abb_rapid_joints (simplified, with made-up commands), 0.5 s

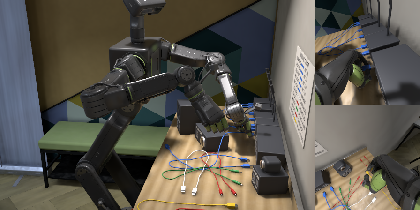R joints 123 96 -110 125 -109 74 -82, 420 -395 289, 29 47 -83, 59 -77 -22, 5, tips 18 32 106, 18 62 107, 7 43 74, -10 41 66, -21 39 59. L joints 81 4 -121 70 -118 91 0, 552 119 32, 42 5 -91, 8 -100 -2, 3, tips 16 -35 106, 18 -61 110, 6 -45 63, -10 -43 56, -22 -42 51. Torso joints 461. Base. Camera 452 -1556 794, -20 92 -35, 98 21 0
T_ROB_R: MoveAbsJ [123.1,96.1,-110.3,125.4,-108.7,73.6,-82.5], v10, fine, tool0;
T_ROB_R: g_MoveTo 5.2;
T_ROB_R: Set_thumb [17.8,32.3,105.8];
T_ROB_R: Set_index [18.1,61.8,107.4];
T_ROB_R: Set_middle [6.7,43.2,74.1];
T_ROB_R: Set_ring [-9.6,40.5,65.6];
T_ROB_R: Set_little [-21.3,38.7,59.1];
T_ROB_L: MoveAbsJ [81.2,4.3,-121.3,70.0,-118.1,90.8,-0.4], v10, fine, tool0;
T_ROB_L: g_MoveTo 2.9;
T_ROB_L: Set_thumb [16.0,-35.1,106.2];
T_ROB_L: Set_index [17.7,-60.9,110.0];
T_ROB_L: Set_middle [6.4,-45.0,62.5];
T_ROB_L: Set_ring [-9.9,-43.0,55.7];
T_ROB_L: Set_little [-22.1,-41.8,50.9];
Set_torso [461.2];
Set_base [0.0,0.0,0.0];

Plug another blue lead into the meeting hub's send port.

T_ROB_R: MoveAbsJ [123.1,96.2,-110.2,125.5,-108.7,73.6,-82.5], v10, fine, tool0;
T_ROB_R: g_MoveTo 4.8;
T_ROB_R: Set_thumb [17.9,32.1,105.9];
T_ROB_R: Set_index [18.1,62.3,107.3];
T_ROB_R: Set_middle [6.6,43.3,74.3];
T_ROB_R: Set_ring [-9.6,40.6,65.7];
T_ROB_R: Set_little [-21.1,38.7,59.2];
T_ROB_L: MoveAbsJ [81.7,5.1,-121.6,72.7,-118.5,91.1,0.4], v30, fine, tool0;
T_ROB_L: g_MoveTo 0.0;
T_ROB_L: Set_thumb [22.4,-63.9,84.0];
T_ROB_L: Set_index [26.0,-28.9,83.5];
T_ROB_L: Set_middle [6.4,-45.0,62.6];
T_ROB_L: Set_ring [-10.0,-43.0,55.5];
T_ROB_L: Set_little [-21.8,-41.8,51.1];
Set_base [0.1,0.0,0.0];
